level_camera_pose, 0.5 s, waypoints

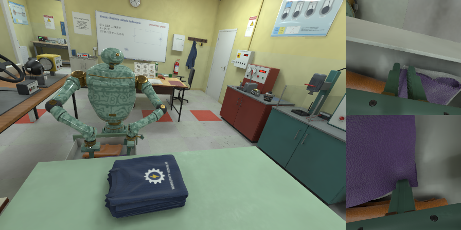R -465 790 844, 3 100 -9, -97 1 -25, 0. L -237 776 927, -12 99 -11, 27 -7 -96, 14. Base. Camera 1459, 5 41 91, 99 -13 0
R384698461503600491403501475000 L441694482488599489527493404014 B500500500

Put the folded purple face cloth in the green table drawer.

R384698461503600491403500475000 L440694483490599486528490405022
